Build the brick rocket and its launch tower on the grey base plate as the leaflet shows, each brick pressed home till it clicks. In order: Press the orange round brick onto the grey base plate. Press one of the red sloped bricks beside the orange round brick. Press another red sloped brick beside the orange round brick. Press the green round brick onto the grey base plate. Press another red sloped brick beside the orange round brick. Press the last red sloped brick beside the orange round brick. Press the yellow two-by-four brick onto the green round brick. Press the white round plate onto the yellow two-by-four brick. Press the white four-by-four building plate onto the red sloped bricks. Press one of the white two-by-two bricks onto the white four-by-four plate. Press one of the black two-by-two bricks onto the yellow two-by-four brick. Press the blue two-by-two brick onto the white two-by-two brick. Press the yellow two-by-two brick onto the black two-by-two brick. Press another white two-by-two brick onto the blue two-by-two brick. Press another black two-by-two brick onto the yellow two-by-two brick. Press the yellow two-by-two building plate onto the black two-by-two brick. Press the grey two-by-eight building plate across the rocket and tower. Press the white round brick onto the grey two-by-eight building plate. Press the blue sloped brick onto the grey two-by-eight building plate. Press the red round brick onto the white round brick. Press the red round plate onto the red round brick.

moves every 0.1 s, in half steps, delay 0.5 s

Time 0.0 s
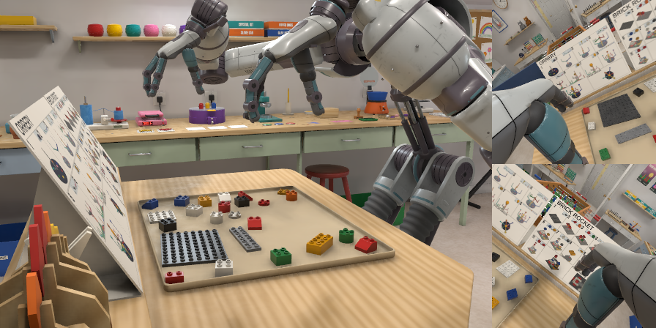C513 R449524587500600500410500456119t521486652i530630654m506630655e467510707 L518526467501600500590500544119t521514652i530370654m506370654e625545460

hold
R500494500e502506496 L500494500e503490497
R500480500e503510487 L500480500e511472494
R500462500e504506483 L500462500498500501500e515448493
R500448500500500503500e508494481 L500448500e516434494
R503438500e509482480 L501438502500500503500e513428494
R503436500e509476482 L503436500e512430495
R501446502500500500500e510472487 L502444499e512436498
R500452500e512468493 L500450500e510442502
R500456500e513466494 L498456501e511444504
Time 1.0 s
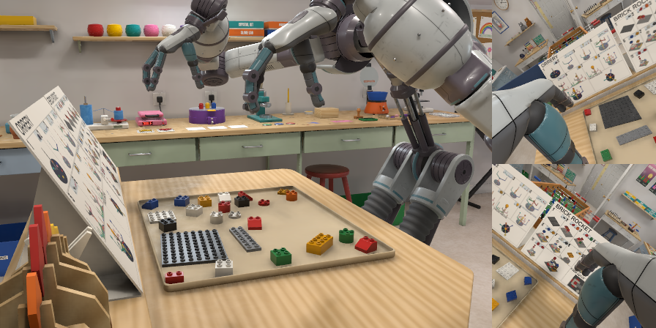C513 R449517587500600500410500456119t521486652i530630654m506630655e468511704 L518519467500600499590500543119t521514652i530370654m506370654e627536459

R500456500e516464494 L498456501498500501500e512446505
R500458500e517466496 L500456500e514446507
R500458500e521468493 L501458502e514444507
R500460500e523470494 L500460500e515444509
R500472500e527476496 L500470500502500499500e516448510
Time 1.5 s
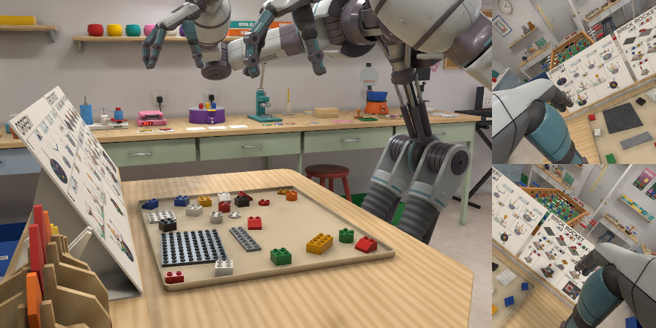C513 R450503587499600499410499456119t521486652i530630654m506630655e470503701 L518505468499600499590501543119t521514652i530370654m506370654e630520458

R499488498502500499500e532484497 Le519458513
R499508498e525506492 L497506500502500496500
R499512498502500499500e512514493 L497512500
hold
hold
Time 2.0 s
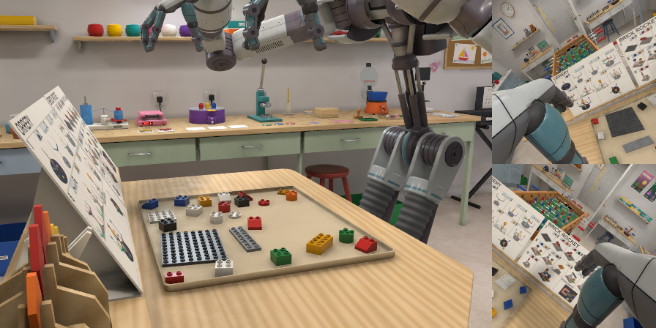C513 R449492587499600499410499456119t521486652i530630654m506630655e476495700 L518494467499600499590501544119t521514652i530370654m506370654e633506460

hold
hold
Lm500501500
Li498500500m500515501
Li495500500m500553484
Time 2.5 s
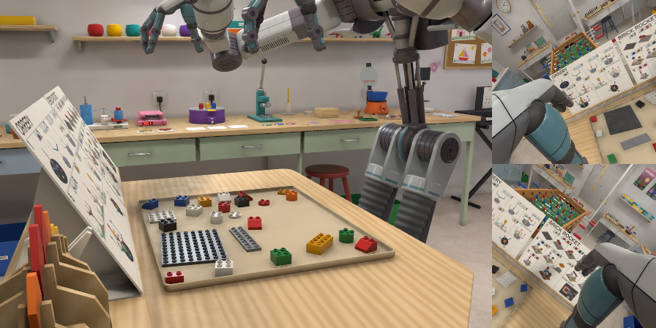C513 R449494587500600500410500456119t521486652i530630654m506630655e479496699 L518496467501600500590499544119t521514652i530370654m506370654e634503462

Li493500499m502569455
Li494500499m503551447
Lm502520463
Lm501505485
Lm500501492
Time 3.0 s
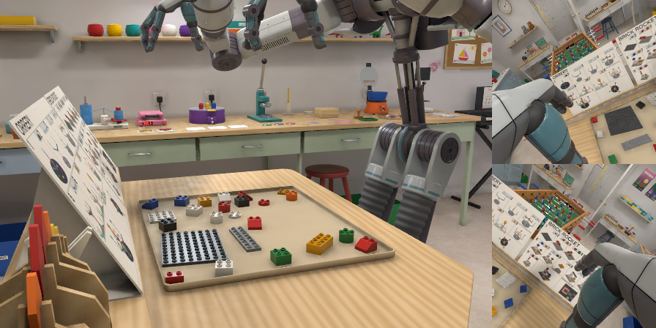C513 R449494587500600500410500456119t521486652i530630654m506630655e479496699 L518495467501600500590499544110t521514652i528371654m505395652e634503462

Lm500500494
Lt500499500i500507502
R498498507 L504504507500504500500t500496501i500512502
R494498515 L508514519500508500500t500493501i500513501
R488498533 L509528534498514501500t500491501i500511500
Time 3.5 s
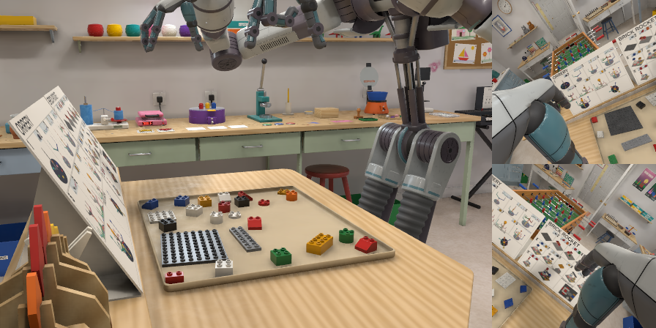C513 R449493587500600500410500456119t521486652i530630654m506630655e479496699 L518495468501600500590499544085t521514652i522371653m508446597e634503462

R482500548 L507538543498520501500t500490500i500510500
R478500565 L506550555500526500500t500490500i500510500
R473500574 L506560565500530500500t500490500i500510500
R469498579 L508572576500534500500t500489500i500510500
R471500578 L510580585500538500500t500489500i500511500
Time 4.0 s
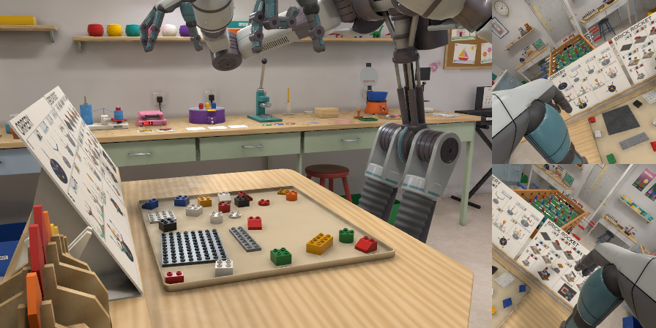C513 R448493590500600500410500456119t521486652i530630654m506630655e480496702 L519498471501600500592500539070t522506653i522386654m508446593e637504462

R474500573 L511586592503542500500t500489500i500511500
R477500563 L511590595503544500500t500489500i500505500
R481500546 L511592595502544499500t500489500i500504500
R487500531 L511592595500544500500t500495500i499500500
L511590595500544500500t500497499i501508499m500500499
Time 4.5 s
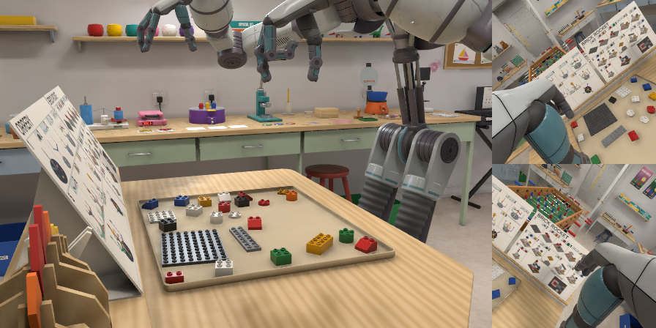C513 R441493608500600500410500456119t521486652i530630654m506630655e486494719 L521514488500600498599500512045t522489653i522403654m508446593e644511466

R497498505 L511590595503544500500t500501500i500501500m500499500
R500498500 L511590595503544500500t500498500i500501500m500500501
L511592595502544499500t500496501m500500501
L509590596500544500500t500491499i501509499m500500499e485550535
L509588596500542500500t499500500i500499500m500499500
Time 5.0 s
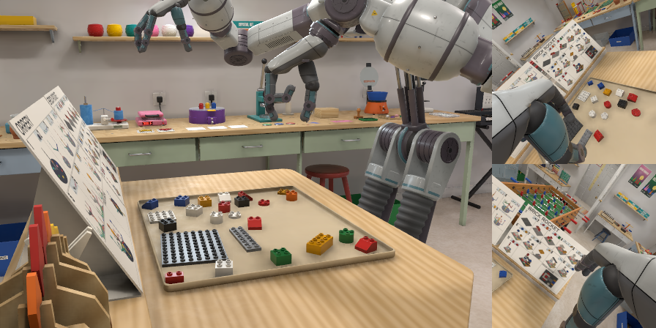C513 R437494619500600500410500456119t521486652i530630654m506630655e491492729 L524537512500600499596499474028t522477653i522410654m508446592e649520472

L511586592500542500500t500501500i500498500m500500501
L510582585500540500500m500500501
L508574576500536500500
L507566569502532499500
L507556559502528499500
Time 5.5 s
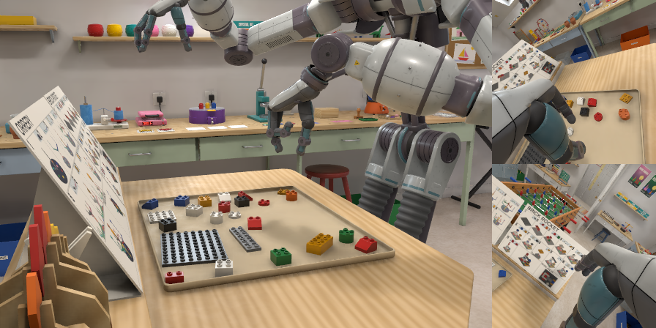C513 R437493619500600500410500456119t521486652i530630654m506630655e491492728 L527561537500600499580499439020t521471653i523415654m508446592e646532480

L506548552500524500500
L504540543500520500500
L504530536501516502500
L501518520
L501508507500504500500
